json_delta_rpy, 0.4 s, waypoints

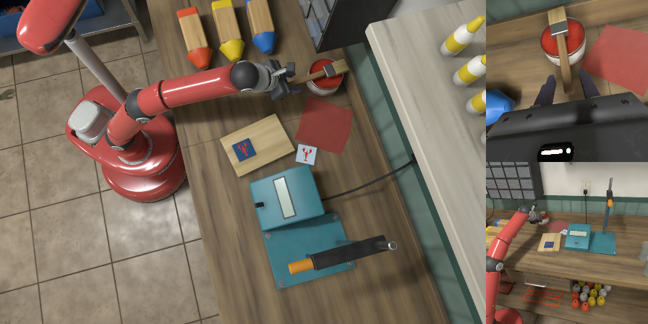R 599 389 936, 46 58 -67, 77 -63 -1, 45. Camera 704 -98 1866, -12 19 -97, 87 50 -1

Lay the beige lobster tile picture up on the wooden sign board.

{"arm": {"position": {"x": -18.1, "y": -29.4, "z": 24.8}, "rotation": {"roll": -0.5, "pitch": 0.1, "yaw": 0.1}, "grip": 0.64}}
